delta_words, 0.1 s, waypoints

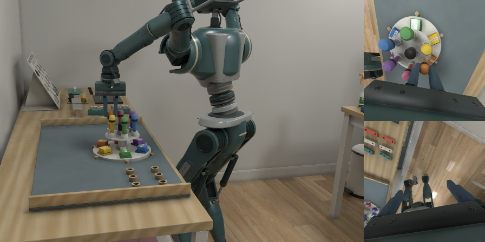R -19 169 2209, 0 100 0, 62 0 79, 110. L -252 399 1487, -1 100 -1, -99 -1 -16, 23. Base. Camera 557, 1 27 96, 100 -4 0

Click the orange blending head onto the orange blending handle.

R left 2 up 1 near 1 tipaway 0 L down 14 tipright 1 close 9 B500500500
